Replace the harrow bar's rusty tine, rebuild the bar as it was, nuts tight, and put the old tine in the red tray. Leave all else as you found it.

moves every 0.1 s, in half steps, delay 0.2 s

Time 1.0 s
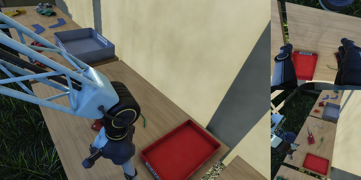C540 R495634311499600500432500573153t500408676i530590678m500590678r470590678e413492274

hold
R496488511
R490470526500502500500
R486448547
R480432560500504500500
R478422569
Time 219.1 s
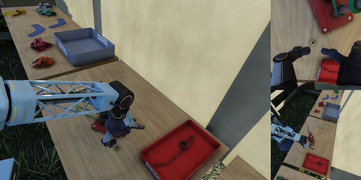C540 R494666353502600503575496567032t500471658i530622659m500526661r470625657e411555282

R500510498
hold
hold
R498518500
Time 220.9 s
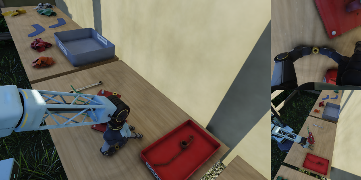C540 R493680352503600502576496565023t500475657i530624657m500521660r470625657e414556284

Rt500503500m500495500
Rt500499501m500499500
Rt500504498i500497503m500492495r500497502
Rt500509495i500493506m500484490r500494505
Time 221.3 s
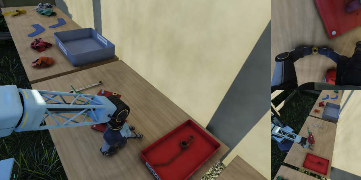C540 R493680352504600502576496565015t500477657i530625657m500516660r470625657e414556284

Rt500514493i500493506m500478486r500493506
R500488498i500492506m500481488r500492506
R500466498t500514493i500492506m500479488r500492506
R498438502t500514493i500492506r500492506
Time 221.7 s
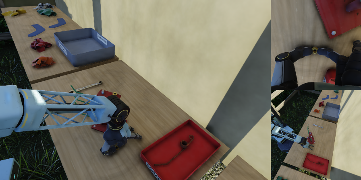C540 R493680352504600502576496565013t500478657i530619662m500514658r470619662e414556284

R497418507t500515492i500492505m500479488r500492505
R494402511i500492505r500492505
R491390516i500492505r500492505
R491382520500498500500i500492505r500492505
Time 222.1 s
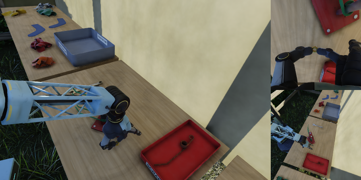C540 R493666353504600503576495565011t500478658i530609669m500513659r470609669e408554284

R489378520i500492504m500480488r500492504
R489378520
R486380525500498502500
R483384531500494502500t500515490i500496501r500496501e496500503
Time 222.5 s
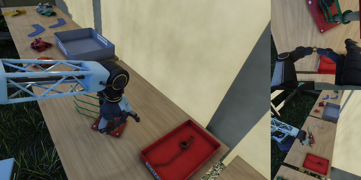C540 R491642356504600503575495566011t500478658i530599674m500513659r470599674e399551285

R479392542500488502500
R473412554500478500500
R465446567500468500500
R457476579498460500500
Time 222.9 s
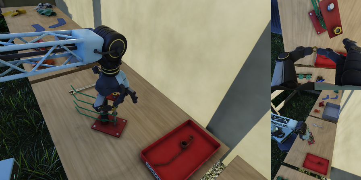C540 R488621362504600504572495569011t500479658i530595676m500513659r470595676e396550286

R453496590498454500500
R454504585500454502500
R465508567500464502500
R478516545502476500500
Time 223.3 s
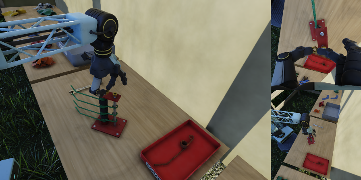C540 R478613381503600504547496588011t500479658i530594676m500513659r470594676e400551290

R488530524502486500500
R496528509
R500516502t500516490m500480489
hold
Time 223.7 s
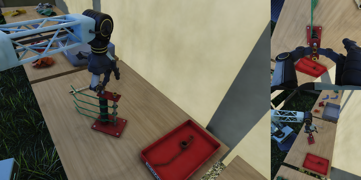C540 R474618389502600504532495594011t500479658i530594676m500513659r470594676e404553293

R500500498
hold
R500500500497500505500
R500500502492498514500
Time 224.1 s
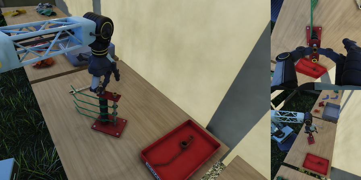C540 R474619389502600505533495594011t500479658i530594676m500514660r470594676e405553293

R503502504488498523500e571530522
R503504504486498525500
R502504502489500520500
R498504502494500511500
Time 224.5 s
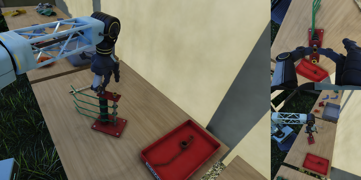C540 R474619389491600499532504595011t500479658i530594676m500514660r470594676e412556295

R498504500
R500508500
R500510500
R500510500
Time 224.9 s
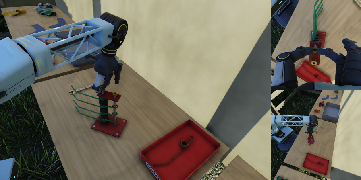C540 R474620390484599495531510594011t500479658i530594676m500514660r470594676e420560298

R500506500
hold
hold
Rt500508495m500489495
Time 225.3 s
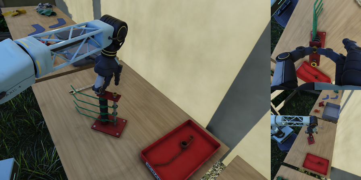C540 R474622390484599495531510594011t500479659i530594676m500513660r470594676e420560298

R500500500t500499500m500499500
Rm500501500
Rt500499500
Rt500499500m500502500
R500498500t500498500i500504498m500503500r500504498
R500484500t500496500i500514493m500507500r500514493
R502472500t500493499i500522488m500510500r500522488
R509470506501500496500t500491499i500520488m500512500r500521488
R519480515503500491500t500489501i500514490m500512500r500514490
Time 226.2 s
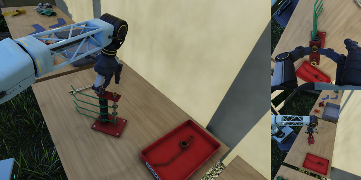C540 R474620390484599495531510594019t500476659i530602672m500518660r470602672e420560298

R529490525504500487500t500489503i500510492m500512501r500510492
R538498530505500485500t500488508i500507494m500512506
R541502533505500483500t500489512i500505496m500510510r500505496
R536504530505502483500t500488515m500507512r500505496
